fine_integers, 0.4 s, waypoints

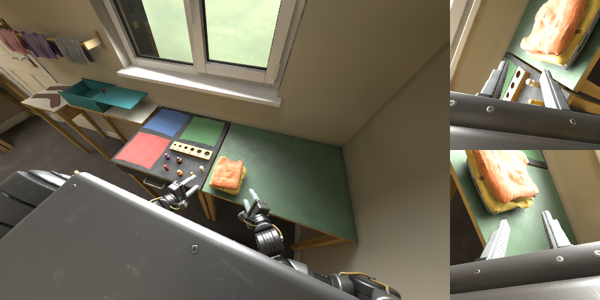R 375 18 166, 75 49 -45, 58 -15 80, 50. L 346 274 163, 92 -26 -30, -37 -27 -89, 50. Base. Head 22 53. Camera 119 28 821, 56 23 -80, 38 -93 0
37504,1768,16557,16309,18394,14639,5034,34638,27447,16317,-16082,14704,-14323,4977,0,0,0,3844,9254

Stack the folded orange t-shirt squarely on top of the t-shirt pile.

37730,-1631,20644,17858,20371,13298,5034,33730,30295,20233,-16667,15031,-13747,4977,0,0,-2,3820,9254
